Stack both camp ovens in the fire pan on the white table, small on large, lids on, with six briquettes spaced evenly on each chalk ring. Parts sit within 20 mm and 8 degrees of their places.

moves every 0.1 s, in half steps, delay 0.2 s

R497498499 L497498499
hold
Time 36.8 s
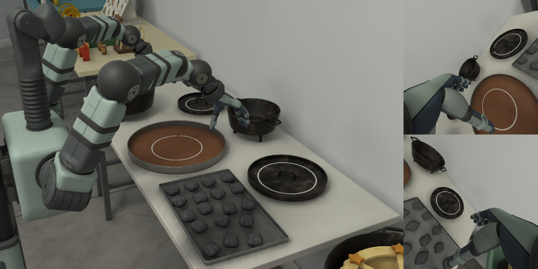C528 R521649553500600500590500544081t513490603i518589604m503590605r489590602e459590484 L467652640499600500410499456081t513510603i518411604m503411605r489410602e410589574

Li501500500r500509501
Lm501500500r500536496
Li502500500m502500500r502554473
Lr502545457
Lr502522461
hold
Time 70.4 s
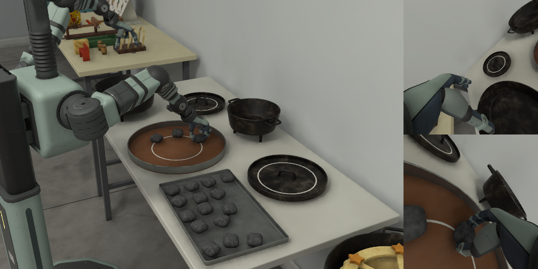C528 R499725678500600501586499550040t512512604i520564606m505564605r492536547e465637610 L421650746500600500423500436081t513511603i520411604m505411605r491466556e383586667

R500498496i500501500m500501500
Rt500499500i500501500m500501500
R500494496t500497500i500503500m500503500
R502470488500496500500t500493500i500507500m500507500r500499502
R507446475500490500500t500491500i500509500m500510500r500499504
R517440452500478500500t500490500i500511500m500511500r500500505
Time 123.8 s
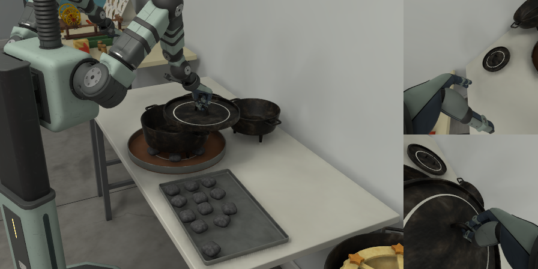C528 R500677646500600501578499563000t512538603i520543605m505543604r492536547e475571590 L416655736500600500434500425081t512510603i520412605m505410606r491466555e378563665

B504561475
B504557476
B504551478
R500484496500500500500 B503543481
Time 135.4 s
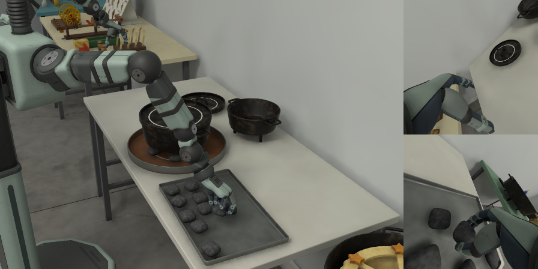C528 R519714548501600501588499453040t513512604i520565606m505564605r492534550e464606555 L407654765500600501423500436081t512510603i520412605m505410606r491466555e358563702

R470444596500490500500t501520497i499491499m500491498
R469450601500490500500t502521496e496458543
R467452601501490502500r500501499
R467452600501490502500i499490498m500490497
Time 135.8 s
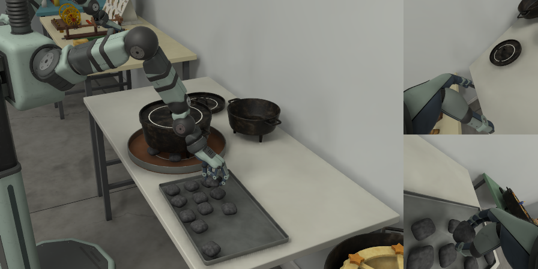C528 R514701567501600501591499459040t513512604i520565605m505564605r492535548e462592561 L407655765500600500423500436081t512510603i520412605m505410606r491466555e358563702

R467452600500490500500t501519496
R467452601500490500500
R468452603500490500500
R469454601500490500500
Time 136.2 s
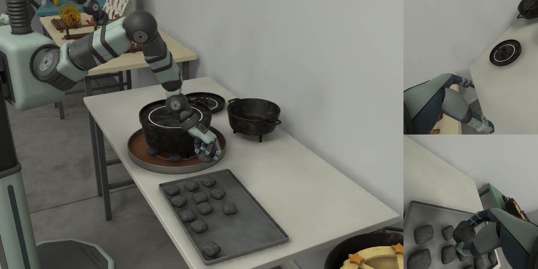C528 R507691588501600501594499466040t513512604i520565605m505564605r492536547e461584571 L407654765500600501423500436081t512510603i520412605m505410606r491466555e358563702

R467456601500490500500
R467460601500490500500
R467466606500490500500
R467474606500490500500
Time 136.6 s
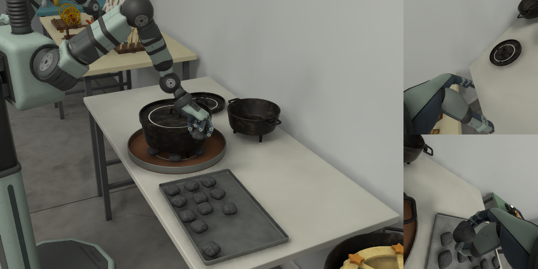C528 R501682610501600501596499473040t513512604i520565605m505564605r492536547e457576586 L407655765500600500423500436081t512510603i520412605m505410606r491466555e358563702

R466482608501488502500
R466490608501488502500e481508570
R468494608500488500500e480514573
R468498608500488500500e476520574
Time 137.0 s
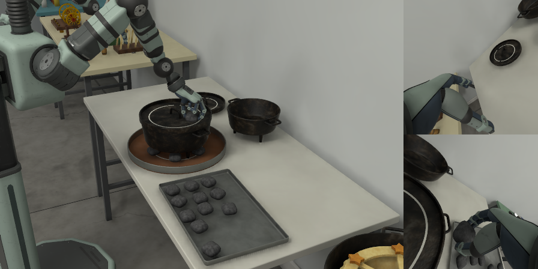C528 R494677633500600501598500481040t513512604i520565605m505564605r492536547e452573602 L406655765500600500423500436081t512510603i520412605m505410606r491466555e358563702

R466498608502488499500
R466500608502490499500
R466500608502490499500
R466502608500488500500
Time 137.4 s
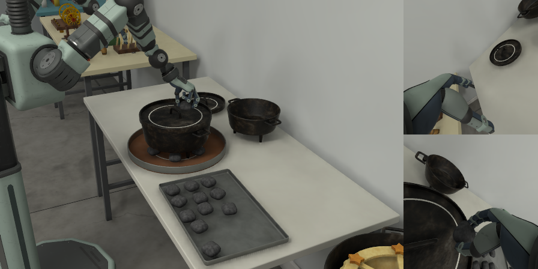C528 R487677656500600501599500489040t513512604i520565605m505564605r492536547e446576617 L406655766500600500423500436081t512510603i520412605m505410606r491466555e358563702

R467508606500488500500
R469520601502490499500
R476536579502492499500
R482548557500494500500
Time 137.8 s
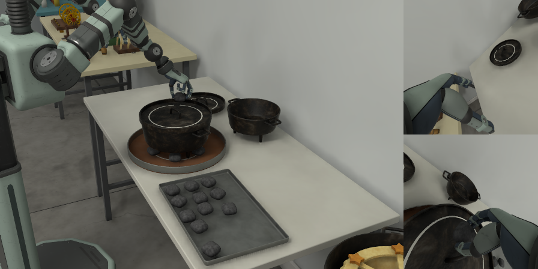C528 R480679679500600500600500497040t513512604i520565605m505564605r492536547e439583631 L406655766500600500423500436081t512510603i520412605m505410606r491466555e358563702

R490548530500496500500
R496538510
R499520498t500520496i500491499r500501500
hold
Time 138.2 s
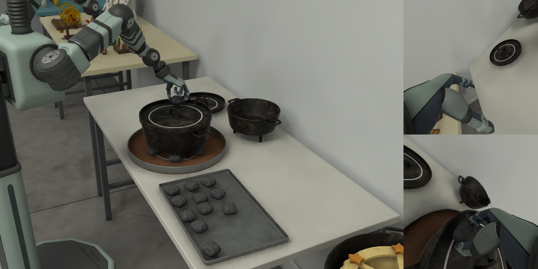C528 R477688690500600500600500500040t513512604i520565605m505564605r492536547e434594641 L406655766500600500423500436081t512510603i520412605m505410606r491466555e358563702

hold
hold
hold
Rt501518497i499492499m500491498
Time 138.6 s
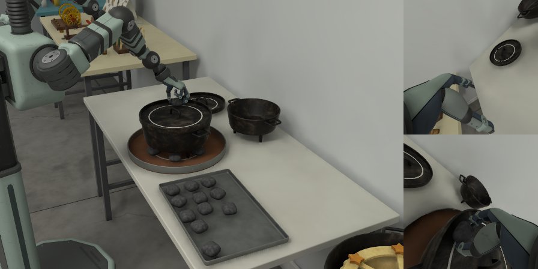C528 R477690690500600501600500500040t512512604i520565606m505564605r492536547e435596642 L406655766500600500423500436081t512510603i520412605m505410606r491466555e358563701

R501500497
R503502497
R502502495
hold
R500502496
